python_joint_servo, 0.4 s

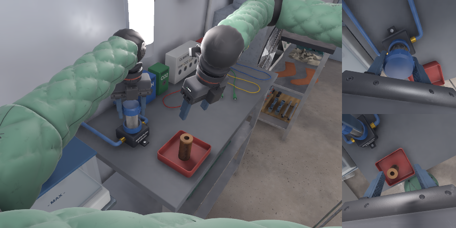R joints 85 28 -86 127 -106 100 -65, 581 22 162, 24 -7 -97, -29 -96 0, 68. L joints 86 37 -91 105 85 -87 29, 755 90 104, 0 1 -100, -64 -77 0, 55. Torso joints 648. Base. Camera 355 484 562, 42 -65 -64, -81 -58 6
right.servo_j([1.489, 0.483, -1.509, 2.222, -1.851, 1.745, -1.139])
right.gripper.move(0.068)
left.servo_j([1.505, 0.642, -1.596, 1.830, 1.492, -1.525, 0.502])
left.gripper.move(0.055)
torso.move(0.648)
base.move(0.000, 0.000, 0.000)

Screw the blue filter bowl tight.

right.servo_j([1.484, 0.484, -1.514, 2.222, -1.860, 1.742, -1.139])
left.servo_j([1.505, 0.641, -1.607, 1.827, 1.496, -1.513, -0.403])
left.gripper.move(0.045)
torso.move(0.653)
base.move(0.000, 0.000, -0.001)
